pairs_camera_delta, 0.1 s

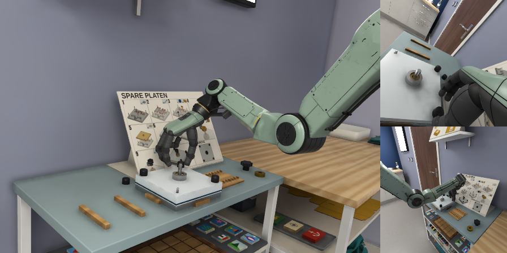R -43 109 1038, -13 97 18, -92 -5 -38, 47, tips 19 20 149, 31 86 150, 8 86 149, -13 48 79. Base. Camera 377, 9 -98 -19

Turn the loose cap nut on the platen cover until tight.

position x=+1 y=+0 z=-1 rotation rx=-0.1 ry=+0.1 rz=+0.0 grip=-3 thumb thumb_x=+3 thumb_y=+4 thumb_z=+0 index index_x=+0 index_y=+1 index_z=+0 middle middle_x=+0 middle_y=+0 middle_z=+0 ring ring_x=+0 ring_y=+0 ring_z=+0 | base forward=+0 left=+0 turn_left=+0.0
